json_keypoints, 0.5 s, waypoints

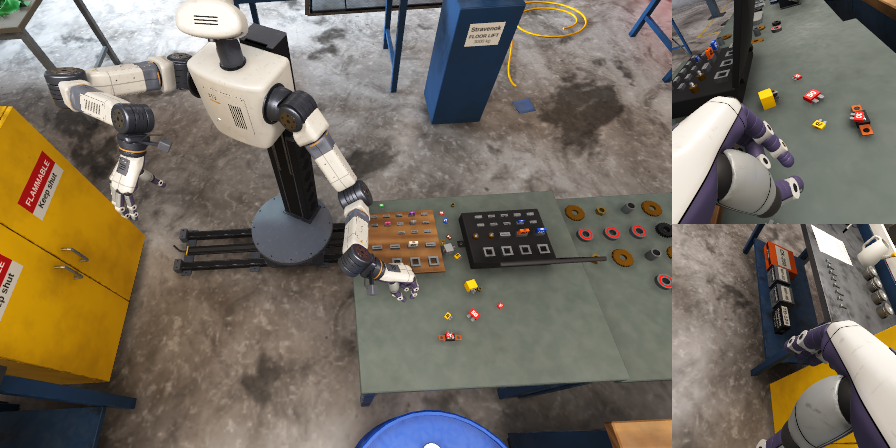R 521 19 1220, 0 0 -100, 100 0 0, 96, tips 15 -12 123, 21 106 124, 4 106 125, -13 107 122, -28 104 102. L 361 738 959, 18 42 -89, 68 -71 -20, 2, tips 15 -34 125, 16 -59 125, 6 -44 75, -10 -40 66, -21 -39 60. Base. Camera 762 753 2019, -43 -26 -86, -46 89 -4
{"right": {"points": [520.6, 18.9, 1339.8, 462.6, 19.1, 1219.8, 578.6, 19.0, 1219.8], "thumb": [15.0, -12.0, 123.1], "index": [21.1, 105.6, 124.2], "middle": [4.0, 106.3, 125.3], "ring": [-12.5, 106.7, 121.6], "little": [-28.1, 104.4, 102.2]}, "left": {"points": [339.1, 687.3, 1065.2, 368.7, 730.2, 956.5, 353.6, 746.0, 960.9], "thumb": [15.2, -33.9, 124.5], "index": [16.1, -58.9, 125.0], "middle": [6.0, -43.6, 74.9], "ring": [-9.6, -40.0, 66.4], "little": [-21.4, -38.9, 60.2]}, "base": [0.0, 0.0, 0.000]}

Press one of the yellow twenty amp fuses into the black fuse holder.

{"right": {"points": [520.6, 18.9, 1339.8, 462.5, 19.0, 1219.8, 578.5, 18.9, 1219.8]}, "left": {"points": [306.4, 752.9, 1036.7, 337.6, 827.8, 947.6, 316.4, 834.4, 948.4], "thumb": [15.2, -33.4, 123.9], "index": [16.0, -59.4, 125.0], "middle": [6.0, -43.5, 74.9], "ring": [-9.6, -40.0, 66.6], "little": [-21.4, -38.9, 59.2]}, "base": [0.0, 0.2, 0.000]}
